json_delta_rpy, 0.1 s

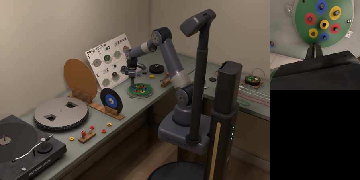R 535 -145 34, 0 0 -100, -52 85 0, 8. Base. Camera -624 1637 1261, 46 -72 -51, -84 -54 0

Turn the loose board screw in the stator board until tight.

{"arm": {"position": {"x": -0.3, "y": 0.1, "z": -0.1}, "rotation": {"roll": 0.1, "pitch": 0.0, "yaw": -11.1}, "grip": 0.00}}
